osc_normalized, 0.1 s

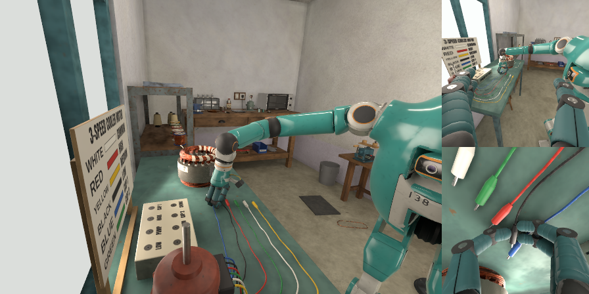R 493 -507 1, 4 -11 -99, 94 35 -1, 8, tips 0 -15 130, 12 10 131, -12 10 131. L 459 123 309, -15 -99 -7, -99 16 -3, 126, tips 0 75 145, 12 -74 147, -12 -74 147. Camera 885 -20 405, -61 -74 -29, -78 63 3

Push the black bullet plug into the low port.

[0.000, 0.000, 0.000, 0.000, 0.000, 0.000, 0.92, 0.000, -0.025, 0.001, 0.000, 0.032, -0.004, 0.000, -0.009, 0.000, 0.000, 0.000, 0.000, 0.000, 0.000, 0.000, -1.00, 0.000, 0.000, 0.000, 0.000, 0.000, 0.000, 0.000, 0.000, 0.000]
